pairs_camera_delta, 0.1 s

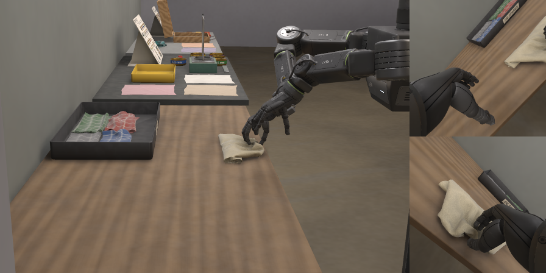R 169 18 1927, -11 96 27, -99 -8 -9, 28, tips 13 19 104, 18 60 105, 3 60 106, -10 60 102, -23 62 91. L 191 -17 1632, 0 96 27, 99 3 -10, 75, tips 13 4 105, 18 -83 106, 3 -83 105, -11 -83 102, -23 -83 89. Base. Camera 570, 1 -96 -27

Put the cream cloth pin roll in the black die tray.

R: position x=-1 y=-13 z=-2 rotation rx=+0.0 ry=+0.2 rz=-0.5 grip=+4 thumb thumb_x=+0 thumb_y=-3 thumb_z=+0 index index_x=+0 index_y=+2 index_z=+0 middle middle_x=+0 middle_y=+2 middle_z=+0 ring ring_x=+0 ring_y=+2 ring_z=+0 little little_x=+0 little_y=+3 little_z=+0 | L: position x=-7 y=+3 z=+14 rotation rx=+0.0 ry=-0.5 rz=-0.2 grip=-3 thumb thumb_x=+0 thumb_y=-3 thumb_z=+0 index index_x=+0 index_y=+1 index_z=+0 middle middle_x=+0 middle_y=+1 middle_z=+0 ring ring_x=+0 ring_y=+1 ring_z=+0 little little_x=+0 little_y=-1 little_z=+0 | base forward=+0 left=+0 turn_left=+0.0
